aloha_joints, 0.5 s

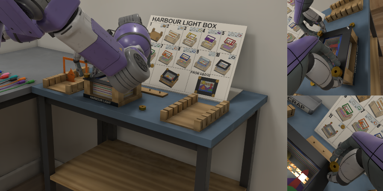R joints 65 19 -41 89 25 -77 26, 595 -74 91, -1 0 -100, 97 22 -1, 23, tips 15 29 124, 24 67 125, 6 66 125, -10 40 60. L joints 62 39 -49 108 58 -67 -6, 480 75 91, 1 1 -100, -56 83 0, 23, tips 14 -28 124, 23 -67 126, 6 -66 125, -10 -41 61. Torso joints 456. Base. Camera -519 -898 503, 77 55 -34, 59 -81 2
[1.086, 0.680, -0.850, 1.887, 1.012, -1.168, -0.100, 0.24, 0.014, -0.028, 0.124, 0.023, -0.067, 0.126, 0.006, -0.066, 0.125, -0.010, -0.041, 0.061, 1.128, 0.336, -0.708, 1.557, 0.432, -1.338, 0.460, 0.24, 0.015, 0.029, 0.124, 0.024, 0.067, 0.125, 0.006, 0.066, 0.125, -0.010, 0.040, 0.060, 0.456, 0.000, 0.000, 0.000]

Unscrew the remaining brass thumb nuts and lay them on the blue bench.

[1.346, 0.497, -0.964, 1.372, 1.605, -1.541, -1.333, 0.17, 0.015, -0.030, 0.124, 0.023, -0.063, 0.126, 0.007, -0.064, 0.125, -0.010, -0.041, 0.066, 1.168, -0.004, -0.666, 1.312, -0.207, -1.824, 1.323, 0.16, 0.015, 0.032, 0.124, 0.024, 0.061, 0.125, 0.006, 0.063, 0.125, -0.010, 0.040, 0.066, 0.456, 0.000, 0.000, 0.000]
